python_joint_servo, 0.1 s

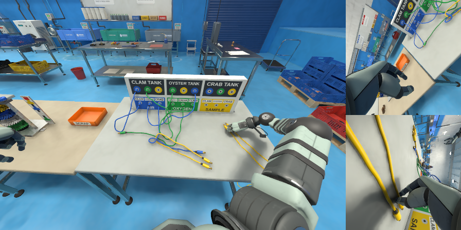R joints 136 70 -33 59 -64 -52 -112, 399 -576 812, 56 -6 -82, 16 99 4, 0, tips 11 32 105, 13 48 106, 5 37 57, -8 34 51. L joints 170 46 36 111 55 -21 -59, 475 276 1079, 9 19 -98, -91 42 0, 10, tips 12 -23 104, 13 -55 105, 5 -37 63, -8 -34 55. Torso joints 628. Base. Head -27 41. Camera 128 -39 1369, 67 -34 -66, -45 -89 0
right.servo_j([2.367, 1.230, -0.570, 1.021, -1.117, -0.914, -1.960])
right.gripper.move(0.000)
right.move_thumb(0.011, 0.032, 0.105)
right.move_index(0.013, 0.048, 0.106)
right.move_middle(0.005, 0.037, 0.057)
right.move_ring(-0.008, 0.034, 0.051)
left.servo_j([2.967, 0.805, 0.624, 1.934, 0.961, -0.375, -1.030])
left.gripper.move(0.010)
left.move_thumb(0.012, -0.023, 0.104)
left.move_index(0.013, -0.055, 0.105)
left.move_middle(0.005, -0.037, 0.063)
left.move_ring(-0.008, -0.034, 0.055)
torso.move(0.628)
base.move(0.000, 0.000, 0.000)
head.move(-0.465, 0.723)

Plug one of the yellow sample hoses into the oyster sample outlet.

right.servo_j([2.366, 1.231, -0.568, 1.019, -1.115, -0.916, -1.960])
right.move_thumb(0.015, 0.057, 0.094)
right.move_index(0.018, 0.022, 0.094)
right.move_middle(0.005, 0.037, 0.054)
right.move_ring(-0.008, 0.034, 0.049)
left.move_thumb(0.013, -0.023, 0.104)
left.move_ring(-0.008, -0.034, 0.056)
